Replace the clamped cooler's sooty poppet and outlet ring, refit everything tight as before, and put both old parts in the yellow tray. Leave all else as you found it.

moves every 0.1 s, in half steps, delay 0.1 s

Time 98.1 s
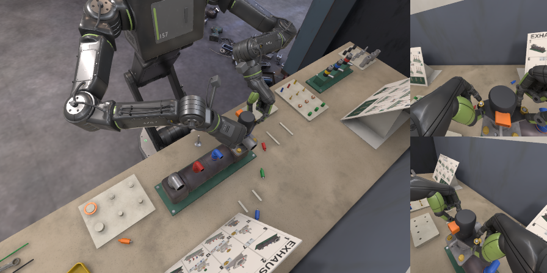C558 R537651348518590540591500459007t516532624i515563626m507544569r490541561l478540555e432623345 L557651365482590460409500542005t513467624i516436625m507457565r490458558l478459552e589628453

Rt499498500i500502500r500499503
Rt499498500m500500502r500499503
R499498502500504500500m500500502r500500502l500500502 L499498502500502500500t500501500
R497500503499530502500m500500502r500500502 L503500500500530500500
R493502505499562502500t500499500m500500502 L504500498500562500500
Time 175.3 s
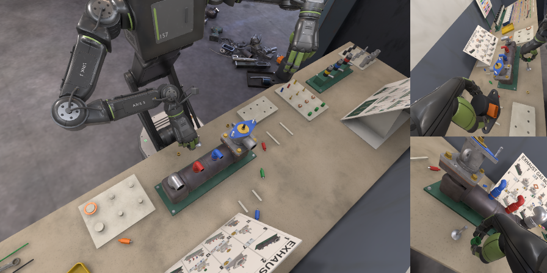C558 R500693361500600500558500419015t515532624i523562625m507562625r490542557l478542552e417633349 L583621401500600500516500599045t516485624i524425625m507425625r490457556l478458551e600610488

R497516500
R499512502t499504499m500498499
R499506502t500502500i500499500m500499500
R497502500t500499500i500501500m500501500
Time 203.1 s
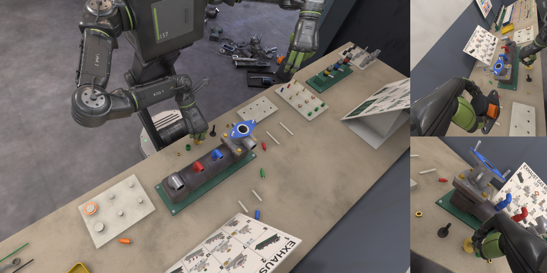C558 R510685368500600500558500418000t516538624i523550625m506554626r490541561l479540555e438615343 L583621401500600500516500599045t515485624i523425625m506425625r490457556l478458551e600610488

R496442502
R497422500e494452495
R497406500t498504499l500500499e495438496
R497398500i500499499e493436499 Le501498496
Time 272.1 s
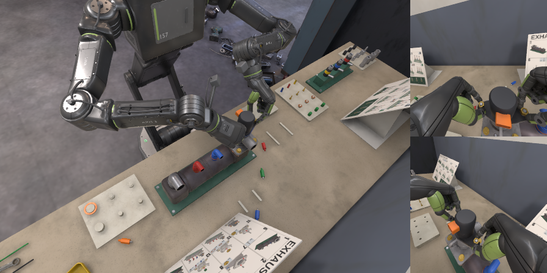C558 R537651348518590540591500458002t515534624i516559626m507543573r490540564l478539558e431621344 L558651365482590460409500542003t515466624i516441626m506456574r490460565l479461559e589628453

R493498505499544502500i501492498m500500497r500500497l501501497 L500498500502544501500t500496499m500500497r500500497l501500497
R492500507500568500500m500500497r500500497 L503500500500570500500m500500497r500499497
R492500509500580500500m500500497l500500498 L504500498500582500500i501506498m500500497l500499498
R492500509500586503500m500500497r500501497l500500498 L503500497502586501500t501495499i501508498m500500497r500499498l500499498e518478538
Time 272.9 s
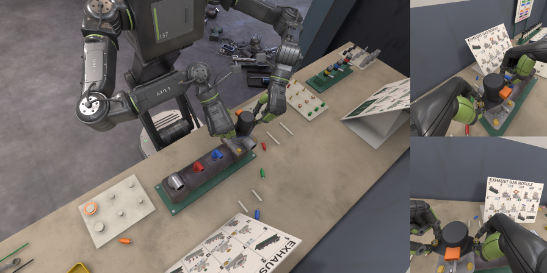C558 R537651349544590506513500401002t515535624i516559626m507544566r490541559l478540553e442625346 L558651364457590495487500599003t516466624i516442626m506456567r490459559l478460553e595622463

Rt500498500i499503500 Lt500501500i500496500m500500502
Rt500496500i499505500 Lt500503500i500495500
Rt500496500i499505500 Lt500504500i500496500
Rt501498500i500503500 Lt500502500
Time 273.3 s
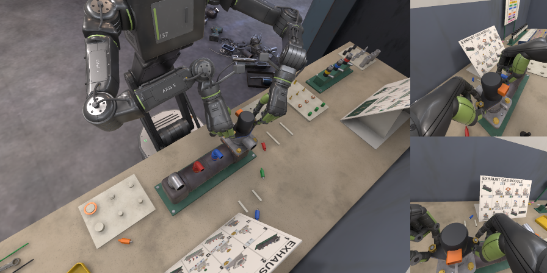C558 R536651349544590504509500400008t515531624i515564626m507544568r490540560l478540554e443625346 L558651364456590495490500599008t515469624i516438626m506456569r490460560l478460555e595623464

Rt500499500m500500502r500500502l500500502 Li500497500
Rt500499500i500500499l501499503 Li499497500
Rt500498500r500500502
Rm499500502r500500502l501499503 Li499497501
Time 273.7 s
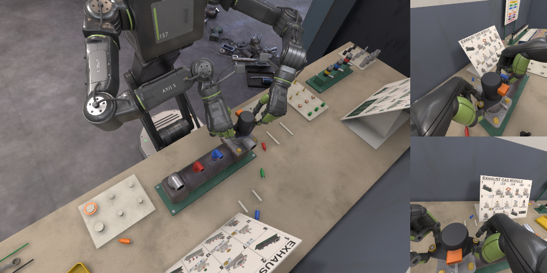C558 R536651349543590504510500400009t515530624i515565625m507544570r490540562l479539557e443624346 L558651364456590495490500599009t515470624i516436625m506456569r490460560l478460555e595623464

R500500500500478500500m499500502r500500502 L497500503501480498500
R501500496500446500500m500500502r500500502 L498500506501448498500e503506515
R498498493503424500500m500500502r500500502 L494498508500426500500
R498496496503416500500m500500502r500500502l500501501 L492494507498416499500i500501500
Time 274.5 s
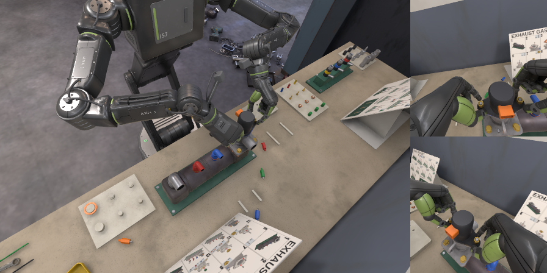C558 R537652348520590538587501450010t515529624i515565625m506543574r490540566l479539560e430620344 L557651365478590462413500549009t515470624i516436626m506456571r490460563l478460557e591627456

L497496503501480498500t500496500
Rt500503500i501495500 Li500503499
Rt500503500i500497500 L497498503500500500500t501494498i501506498m500500498r500500498l500500498
Ri499500500 Li501507498m500500497r500500497
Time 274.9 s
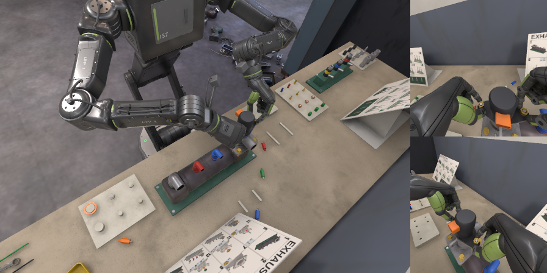C558 R537651348518590540591500458004t515533624i516560626m506543574r490540566l479539560e431620344 L557651365482590460409500541003t515466624i516440625m506457574r490460566l479461559e589627453

Rt500501500i500497499 L499498502t500494498i501507498m500500497r500500497l501500497
Rt500501499i501495498m500500498r500501498l500500498 Lm500500497r500500497
Rm500500497r500500497 L499498502500502500500m500500497r500500497l501499497
R496500505499526502500t500502499i501495499m500500497r500500497l500500497 L502498501500526500500m500500497r500500497
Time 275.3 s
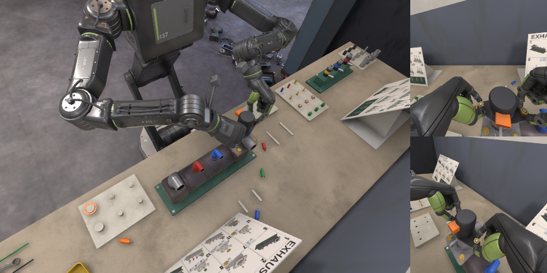C558 R537651348518590540591500458003t515534624i516560625m506543573r490540565l478539559e431620344 L557651365482590460409500542002t515465624i516441625m506456571r490460562l479461556e589627453

R492500507499556502500t500503500m500500497r500500497e491522505 L503500500500558500500m500500497r500500497l500500498
R492498507499574502500t500504500i500495499m500500497l501501498e500544510 L503500500502576501500m500500497r500499498l500500498
R494500508502584501500i500492498m500500497r500501498l501501498e524536509 L504500498503582500500
R494500508500586500500t501504499i501491497m500500497r500501498l501501498 L503500497500584500500m500500497r499499499l500499499e516472531
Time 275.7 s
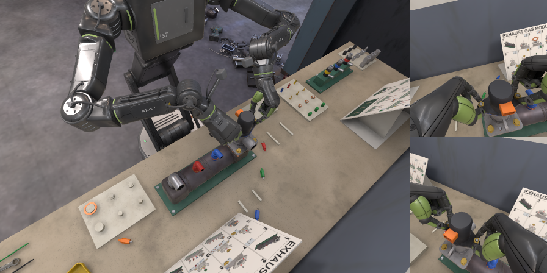C558 R537651349535590526559501419002t515535624i515560626m507544569r490540561l479540555e431626345 L558651365465590476442499581002t515465624i516441625m506456567r491459559l479460553e595624464

R494500508499582502500m500500497r500501498l500500498 L501500496500582500500
R494500508499576502500r500501498l500500498e571506508 L501500496500574500500i501507498m500499498r500499499l500499499
R495498506499550502500i501493498m500501498l500501498e552498506 L500500497499548502500
R496498505t499505498r499501498e520494501 L497500500499518502500
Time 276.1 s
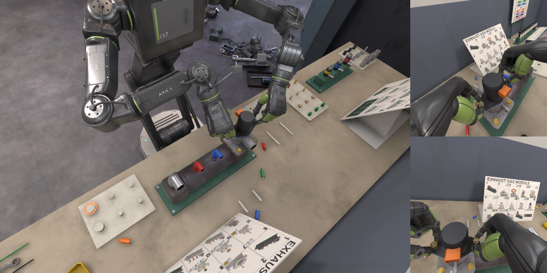C558 R537651349544590505511500401002t516534624i516559625m507544566r490542559l479541553e443627346 L558651364456590495489500599003t515466624i516441625m506455564r490458558l479459552e595621463

hold
R496498502500500500500m500500499
hold
R497498503t500504499i501495498 Lt500495499i501505499
Rt500502500i500498500 Lt500498500i500502500
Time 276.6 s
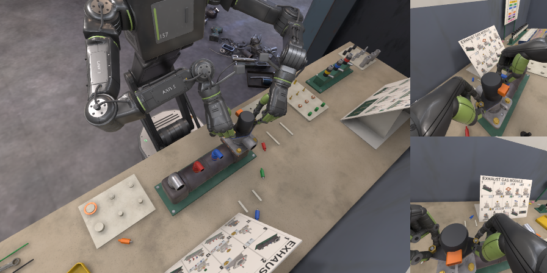C558 R537651349544590504509500400003t515534624i516559625m507545564r490542557l478542552e444627346 L558651364456590496490500599003t515466624i516441625m506455564r490458558l479459552e595621463

Rt500499500i500501500m500500501 Lt500501500i500499500
Rt500497500i499503500 L499500502t500503500i500497500
Rt500496500i499503500 Lt500504500i500497500
Rt500498500i500502500 Li499497500
Lt500501500
Rt500499500i500502500m500500502r500499504l500499502
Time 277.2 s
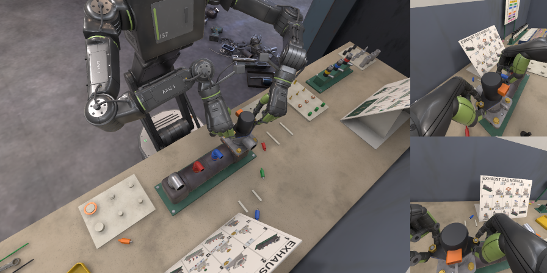C558 R536651349544590504510500400008t515531624i516563626m507545565r490542557l478542552e444627346 L558651364456590496490500599008t515470624i516439625m506455564r490458558l479459552e595621463

R499498502500496500500m500501504l501497503 L499500502500498500500i499497500
R498498499500470500500t500498501m500499506l501498504 L497500503500472500500e501506508
R501500496502440501500r500500502l500499502 L497500507501442498500e496530512
R499500494500424500500m499499504r500500502l500500502 L492498509500424500500e489540501
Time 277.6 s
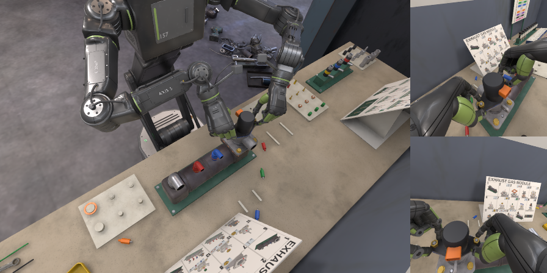C558 R537651349542590511525500403010t515530624i515564626m507544570r490541561l479539556e441626346 L558651364457590490476499597009t515469624i515437625m506455564r490458558l479459552e595622464

R499496494501416498500r500500502l500500502 L492496507498416499500e485530480
R502494494501414498500m500500502r500500502 L493494505498414499500e483518461
R505494494500418497500r500500502l501500502e489478494 L492494504497416500500t500501500m500502503r500501503l500501502
R504496495501428496500t500506500i500498500m500500501r500499503 L493494502497426500500t500496500i500503500m500501510r500502508l500502508e473504435
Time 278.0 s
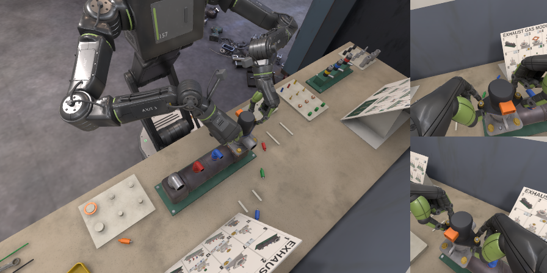C558 R537652349527590534577501436010t515529625i515565626m506544573r490541564l478539558e430623344 L558651365471590467424499565009t515469624i515436625m506455564r490458558l479459552e593628462

R503496500501456496500t500505499i500495499r500499501 L495494503498454499500
Rt500508498i501491498m500500497r500500498l500501498 L497494503i501504500
R499496504t500507498i501491498r500500497l500500497 Lt500497500i500504500
Rm500500497r500500497 Lt500497499i500503499l501500499
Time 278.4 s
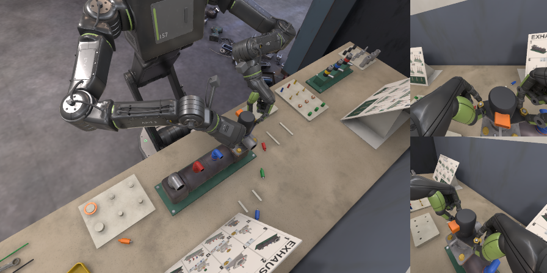C558 R537651348518590540591500459002t515535624i516560625m506544572r490540564l479540558e431621344 L557651365482590460409500541004t515466624i516439625m507456574r490460566l478461560e589629453

Rm500500497r500500497l501500498 Lt501494498i501505498m500500497r500500498l501500497
R499498502499506502500t501505499m500500497r500500497l501501498 L499498502500506500500r500500497
R496500505499532502500i501493498m500500497r500500497l501501498e496522505 L502498501500534500500t500494499i501505499m500500497l501500497
R492500507500564503500t501506498i501494498m500500497r500501497l500500498e491532508 L503498500502564501500t500494499m500500497r500500497l500500497e529484557
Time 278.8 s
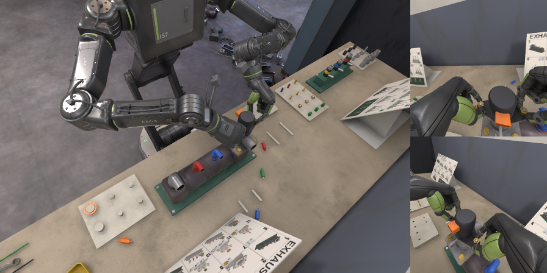C558 R537651348520590539589500454002t515535624i516559625m506544569r490540561l479540555e431621344 L557651365480590461411500546002t515465624i516440625m507456571r490460563l479461557e589629453

R492500507502580501500m500500497l500501498e502524507 L504500498502580501500m500500497r500500497
R494500508500586500500 L505500497500586500500i501506498m500500497r500500497l500500498
R494500508499586502500 L504502495500586500500e514476524
R495498509499584502500t501504499m500501499r500501499 L502502494500582500500m500500497r499499498l500499498
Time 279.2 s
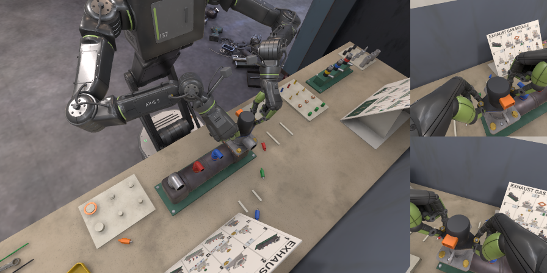C558 R537651349540590518541501409001t515536624i516560625m507544565r490541558l479541553e435627346 L558651364460590483460499592002t515465624i516440625m507456568r491460560l479461554e595623465

R497498507497570500500t500503499i500496499m500500499 L501500496499568502500t500497499i500503499m500500499r500499499l500499499
R496498505498538499500t500501500i500499500m500500501r500499500 L498500499499538502500t500499500i500501500m500500501r500500501l500500501
Rt500499500i500502500m500499501r500499501 L497500500t500501500i500498500
Rt500497500i500504500 Lt499503500i500496500
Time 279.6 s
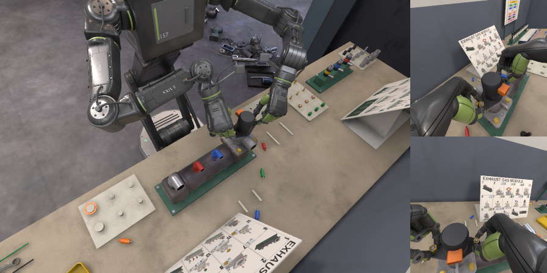C558 R537651349544590504509500400003t515535624i516561625m507544565r490541558l479541553e444629347 L558651364456590496491500600003t516466625i516440625m507456567r491460560l479461554e595623463

Li500496500
hold
Rt500497500m500500502r500500502l500499502
Rr500500504l500499503 Li499497501
R500498500500486500500t500497501m500500502r500499504 L497498503500488500500
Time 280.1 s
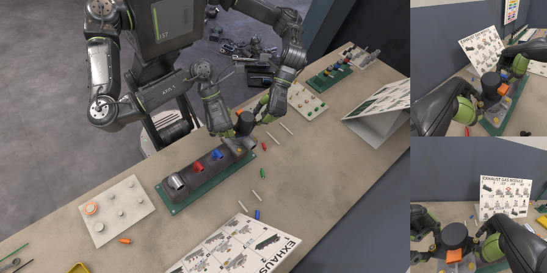C558 R536651349544590504510500400008t515531624i516564625m507543567r490541560l479540554e444629347 L558651364456590496490500600007t515468624i516437625m507456568r491460560l479461555e595623463

R500498497502456501500m500500502 L498498506501456498500e501506511
R499500494502430501500m500500502r500500502l500500502 L497500507501430498500
R499498494500418500500m500500502r500500502 L492498507500418500500
R501496496501414498500m500500502r500500502e455476492 L492496507497414500500t500502500i500501500m500500502r500500502l500500502
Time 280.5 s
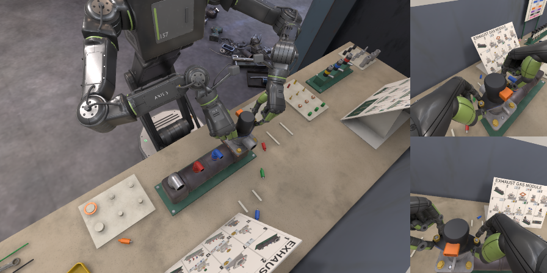C558 R537652349539590517538501408010t515529625i516565625m507543569r490540563l478540556e436628346 L558651365460590484462499593008t515468624i515435625m507456568r491460560l479461555e595624465

R504494495500416497500m500500502r500500502l500500502e476468491 L493494505497416500500
R504496495500420497500i499500500m500500502 L495496503498420499500t500502500m500501503r500500503
R504494498501440496500t500506500i500495500m499500504l501499502 L495496503500438500500t500495500i500505500m499501505r499500504l501500504
R503496503501470496500 L496496502500470500500i500505500
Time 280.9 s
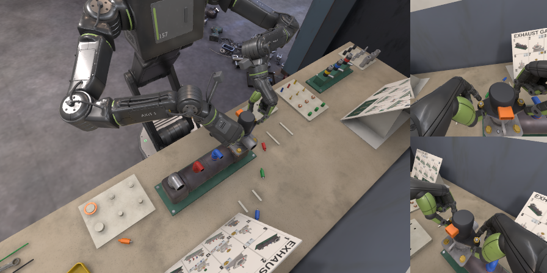C558 R537652348522590537585501447010t515529625i515565625m507543571r490540566l478540558e431623344 L557651365477590463415500553010t515470624i516435626m507456570r491460563l478461556e591627457

R500496503i500494500 Li500505500l500500502
Rt501505499i501495499m500501500 Lt500496499i501505499m500499500r500499500
R499498504t501507498i501493498m500500497r500500497l500500498 L499498504t500493498i501508498m500500497r500500497l500500497
Rt501506498i501494498
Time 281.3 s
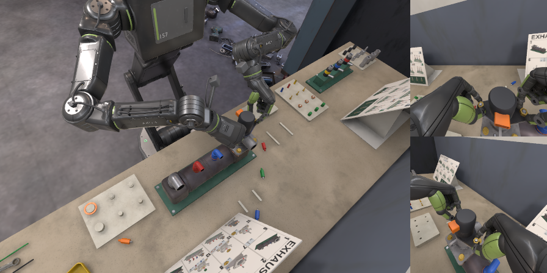C558 R537651348518590540591500459003t515534625i515560626m506543574r490540566l479539559e432623344 L557651365482590460409500541003t516466625i516440626m506457574r490460566l478461559e589627453

R497500503500518503500i501494498m500500497r500500497l500500497 L500498503500518500500t500493498i501508498m500500497r500500497
R493500505500552503500t501506498i501493498m500500497r500500497e489506501 L503500500500552500500m500500497r500500497l501499498e523488547
R492500507499574502500t501507498m500500497l500500498 L504500498502574501500m500500497l501499498
R494500508499584502500t501507498i501492498m500500497r500501497l501501498 L506502499502584501500t500495499i501506498m500500497r500500497l501499498
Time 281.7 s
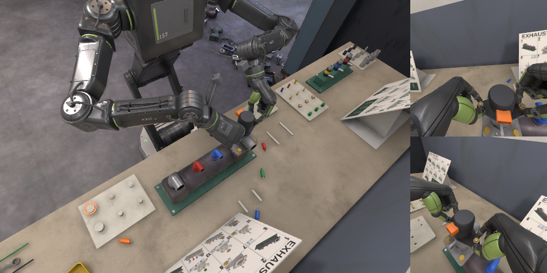C558 R537651348527590534578501438001t515536624i516560626m506544570r491540562l479539556e430624345 L557651365473590466422500563001t516465624i516441626m506456570r490460562l479460556e593625461

R494500508500586500500m500500497l501501498 L504502498500586500500t500496499i501505498m500500497r500499498l500499498e515480535
R494500508500584500500m500500497r499501498l500501498 L504502495500582500500t500497499
R497498507499578502500t501506499i501492498 L502502494500578500500t499497499i500504499m501500500r500499500l501500500
R497498507499554502500t500503499i500497499m500500499r500500499 L498500496499556502500t499498500i500502500m500500501l500500501e497494485
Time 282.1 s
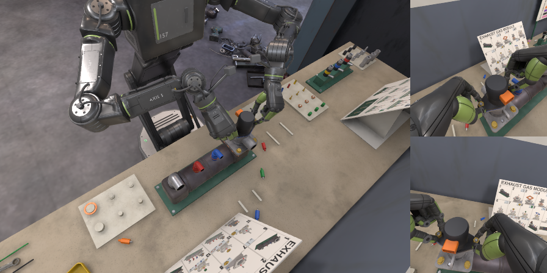C558 R536651349542590512527500404001t515536624i516560626m506544567r490541559l479540554e440627346 L558651364458590489473499596002t517466624i516441625m506456567r490459559l478459554e595622464

R497500503500524500500t500500499i500501500m500500502r501500501l501500501 L497500500499524502500t499500500i500499501r500501500
Rt500497500i500503500 Lt500502500i500497500r500501500
Rt500496500i499505500r500500501 Lt500504500i500495500
R496498502499500502500t500496500 Lt499505499i499494499m500500502r500500502l500500501
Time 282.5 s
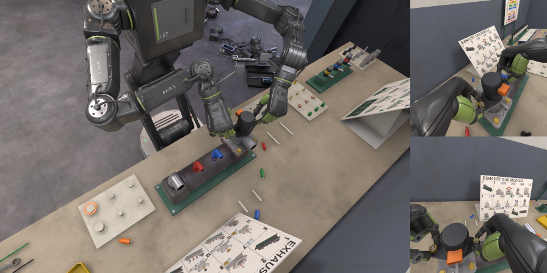C558 R536651349544590505510500400003t515535624i516562626m506544568r491541560l479540554e443627347 L558651364456590496490500600004t516467625i516440626m506456568r490460560l478459555e595621464

R499498502t500496500 L497500500t499503500i499494500r500499503l501502503
Rm500500502r500500502l500499502 Lm500499503r500500504
R499498502500498500500t500498500m500499503r500499503 Lm500500502r500499503l501501503
R498498499500476500500m500499504l500499504 L497500503501478498500m500500502r500500502
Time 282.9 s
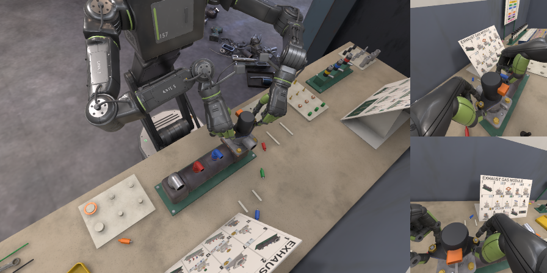C558 R536651349543590504510500400009t515530624i515565626m506544569r491540561l479540555e444627347 L558651364456590496490500600011t515471625i515434625m506456570r490460563l479461557e595621463

R500498497500446500500i500499499r499500502l500499502 L495500506501446498500m500500502r500500502l500500502e497524510
R499498494501426498500m500500502r499500502l500500502 L492498509500426500500i499500500m500500502e489546504
R499498494501416498500m500501502l500500502 L492496507497418500500i500502500m500500502e484538485
R502496494501414498500r500500502e459474493 L493494505498414499500m500500502e483520463
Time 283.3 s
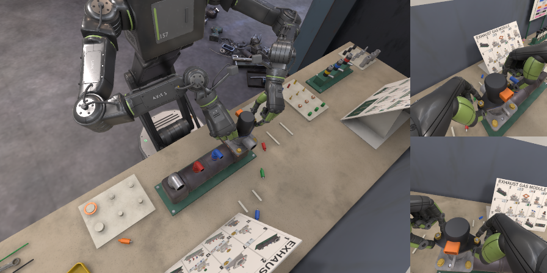C558 R537652349537590522550501413010t515529624i515565625m506543573r490540564l479539558e432625345 L558652365462590479451499587012t515471625i515433626m506456573r490460566l479461560e594627464

R505494494500418497500 L493494505498416499500
R505496494500424497500t500502500i500498500 L495494503498422499500t499496500i500504500e473506435
R504496498500448497500t500503500i500496500 L496496505500448500500t499494500i500506500
R500496503500480497500 L497496503500480500500
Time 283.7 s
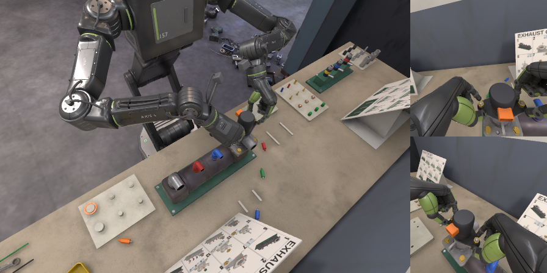C558 R537652348521590538587501451010t515530624i515565625m506544574r490540565l479539560e431622344 L557651365478590462413500549010t515470625i515435626m506456574r490460566l479461560e590629455

Rt500503500i500496500 Lt501496499i501504499
Ri500496500 Lt501491498i501508498m500500498r500500498l500499498
Rt500503500i500501500 Lm500500497r500500497l501500497
Rt500501500i500497499l500500499 Lm500500497l501500497
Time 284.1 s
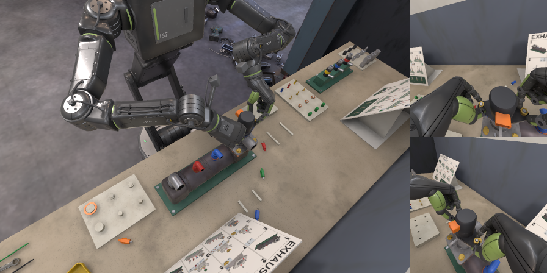C558 R537651348518590540591500459004t515533624i515561626m506544574r490540566l479539560e431622344 L557651365482590460409500541003t515465625i516440625m506456574r490460565l479461559e589629453

Rt500503499i501494498m500500497r500501498l500500498 Lt500493498m500500497r500500497l501500497
R499498502500502500500t500501499i500496499r500500497l501500497 L499498502500502500500t500495498i501505498m500500497r500500497
R497498503502526501500t500502499i500496499m500500497r500500497 L502500501500526500500t500496499i501504499m500500497l500499498e515490525
R493500505500556503500m500500497r500500497l501501498e484504500 L504500498500558500500t500497499i501503499r499499499
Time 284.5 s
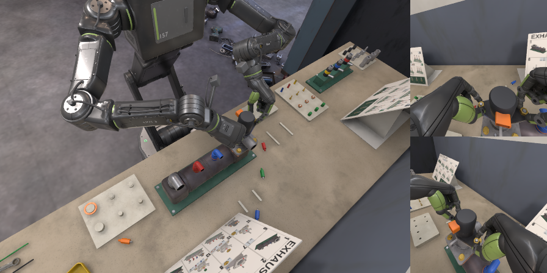C558 R537651348518590540591500458003t515534624i516560625m506544572r490540564l479539558e431622344 L557651365482590460409500542002t515465625i516441626m507456570r490460561l479461555e589629453

R492500507499574502500m500500497r500501498l500501498e496508502 L504500498501576498500t501494498i501506498
R492500507499584502500i501496499 L504500498500584500500t501493498m500500499r500499499
R494500508500586500500t501502500i501494499r500501499 L504502495502586501500t500493498i501507498m500500498l500500499
R494500508498584499500t501503500m500500499r500501499l500500499 L502500494500582500500r500499498l500499499e508478506
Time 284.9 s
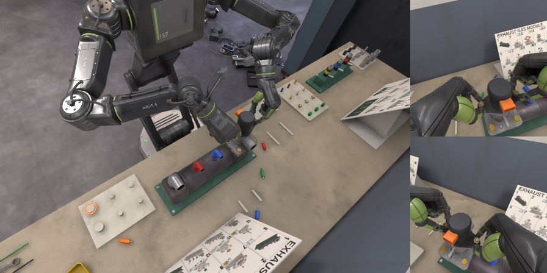C558 R537651349537590523552501415003t515535623i516561625m507544569r490541561l479540555e433624345 L558651365462590478449499586002t516465624i516440625m507456568r490459560l479460554e595624465

R495498509499576502500t500502500i500495499m500500499 L499500494500574500500t500495499i501505499
R497498507499548502500t500501499i500499499 L498500496499546502500t500498500i500501500m500500501r499500500l501500500
Rt500499500i500502500m500500501r500499501l500500501 Lt500501500i499498500r500501501l500501501
R496498502t500497500i500503500m500500501 L496500502500504500500t500502500i499496500
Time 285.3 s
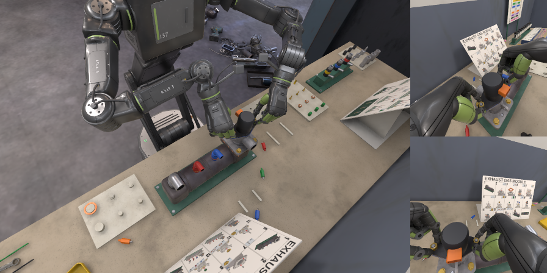C558 R537651349544590505511500401002t515535624i516560626m507544568r490542560l479540555e443626346 L558651364456590495489500599003t515466625i516441625m507456567r490458559l478459553e595622463

R496498502500500500500i500503500 Lt500503499i499494500
hold
Rm500500501r500500501 Li500496500
Rt500498500i499501500m500500502r500500502l500500502 L499500502
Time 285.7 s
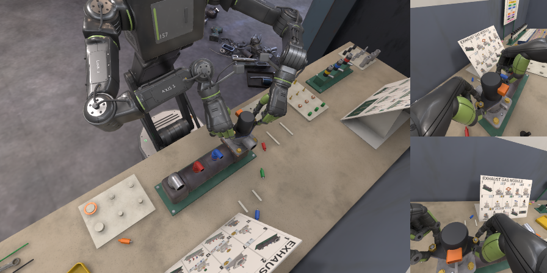C558 R536651349544590504510500400007t515532624i516563625m507544569r490541561l478540556e443626346 L558651364456590496491500600008t515469624i516437625m507456568r490459560l478460554e595623463

R500498500500494500500m500499503l501499503 L497500503500494500500i500497500
R500498497500466500500t500497501m500499503r500500502 L498500506501466498500e501506511
R499500494502436501500m500500502r500500502 L497500507501436498500i499498501
R499498494502420501500m500500502r500500502l500500501 L494498508500420500500
